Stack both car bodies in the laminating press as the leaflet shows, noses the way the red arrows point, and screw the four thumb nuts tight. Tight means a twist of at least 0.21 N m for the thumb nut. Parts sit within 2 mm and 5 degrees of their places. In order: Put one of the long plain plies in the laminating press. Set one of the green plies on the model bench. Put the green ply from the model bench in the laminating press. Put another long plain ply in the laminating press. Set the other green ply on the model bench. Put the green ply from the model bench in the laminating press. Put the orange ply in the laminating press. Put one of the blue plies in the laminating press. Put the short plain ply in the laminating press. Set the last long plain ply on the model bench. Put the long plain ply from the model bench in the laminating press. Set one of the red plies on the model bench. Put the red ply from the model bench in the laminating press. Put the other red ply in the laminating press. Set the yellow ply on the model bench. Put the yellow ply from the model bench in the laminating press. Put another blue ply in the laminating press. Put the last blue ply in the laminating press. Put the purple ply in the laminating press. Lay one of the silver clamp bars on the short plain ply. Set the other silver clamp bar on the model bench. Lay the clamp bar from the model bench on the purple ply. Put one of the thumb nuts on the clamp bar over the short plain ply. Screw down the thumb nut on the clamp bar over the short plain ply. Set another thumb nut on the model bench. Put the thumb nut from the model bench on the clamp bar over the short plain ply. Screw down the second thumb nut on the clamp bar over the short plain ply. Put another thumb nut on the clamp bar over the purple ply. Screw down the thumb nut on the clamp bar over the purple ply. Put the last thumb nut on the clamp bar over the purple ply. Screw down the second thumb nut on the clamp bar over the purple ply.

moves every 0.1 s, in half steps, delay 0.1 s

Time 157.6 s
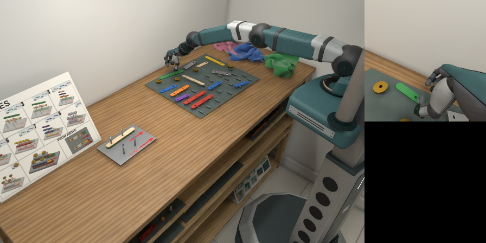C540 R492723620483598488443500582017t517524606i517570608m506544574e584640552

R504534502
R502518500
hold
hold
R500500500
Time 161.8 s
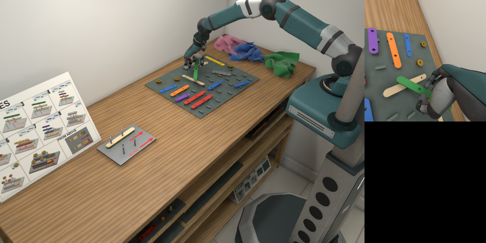C540 R529712610542590508411540521007t517531607i518561608m506544563e590609552

R569500478491450472500
R571500480489450474500
R571500480489448476500
R573500480487448478500
R573498480485448480500
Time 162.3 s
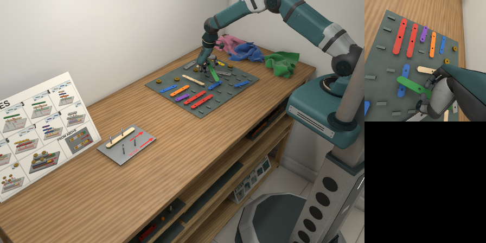C540 R548712605553581523422558477007t517531607i518561609m506544563e594602552

R575498480481450480500
R575498480480450483500
R577500478478450485500
R577498478476450487500
R579498480474450489500
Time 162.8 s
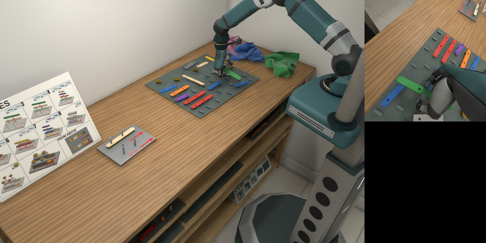C540 R565711600552579533447560440007t517531607i518561609m506544563e597598553

R580498482472450491500
R581498480468452493500
R581496480466454495500
R581496480466456499500
R584498482464458503500
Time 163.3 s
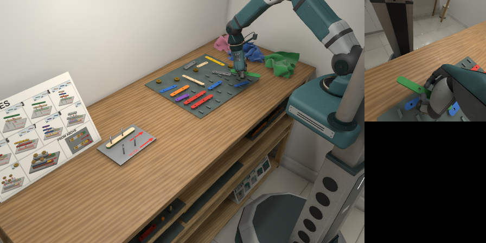C540 R588711594540587530486538409007t517531607i518561609m506544563e606592556

R586496482460460505500
R584496482460464509500
R578498482460468511500
R566498486466474511500
R548500491474482511500
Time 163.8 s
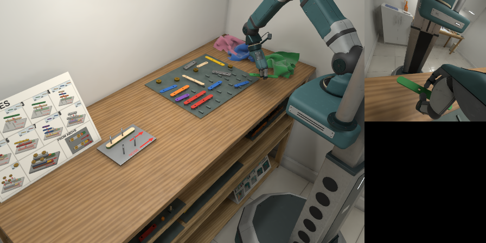C540 R608710589525596511513508401007t517531607i518561609m506544563e614591560

R526500493486492504500
R508500496494498500500t500503497i501495497m500501500
R498500498t500501498i501497498m500500501
Rm500500502
Rm500499503
